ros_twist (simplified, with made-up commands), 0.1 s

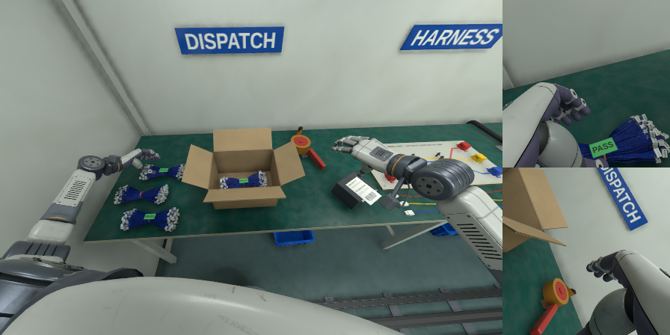R 550 -229 256, 54 8 -83, 51 76 41, 96, tips 15 -12 123, 21 106 124, 4 106 125, -13 107 122, -28 104 102. L 543 546 80, 27 -50 -82, -96 -20 -19, 60, tips 15 -9 125, 21 -84 126, 4 -84 125, -12 -85 122, -27 -87 109. Base. Camera 126 14 664, 63 12 -77, 19 -98 0

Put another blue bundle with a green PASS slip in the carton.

right_twist: {linear: {x: 0.000, y: 0.000, z: 0.000}, angular: {x: 0.00, y: 0.00, z: 0.00}}
right_gripper: {position: 0.096}
right_thumb: {thumb_x: 0.000, thumb_y: 0.000, thumb_z: 0.000}
right_index: {index_x: 0.000, index_y: 0.000, index_z: 0.000}
right_middle: {middle_x: 0.000, middle_y: 0.000, middle_z: 0.000}
right_ring: {ring_x: 0.000, ring_y: 0.000, ring_z: 0.000}
right_little: {little_x: 0.000, little_y: 0.000, little_z: 0.000}
left_twist: {linear: {x: 0.006, y: -0.008, z: -0.041}, angular: {x: 0.00, y: 0.00, z: 0.00}}
left_gripper: {position: 0.059}
left_thumb: {thumb_x: 0.000, thumb_y: -0.020, thumb_z: 0.000}
left_index: {index_x: 0.000, index_y: 0.020, index_z: 0.000}
left_middle: {middle_x: 0.000, middle_y: 0.025, middle_z: 0.000}
left_ring: {ring_x: 0.000, ring_y: 0.025, ring_z: 0.000}
left_little: {little_x: -0.001, little_y: 0.019, little_z: 0.002}
cmd_vel: {linear: {x: 0.000, y: 0.000}, angular: {z: 0.00}}
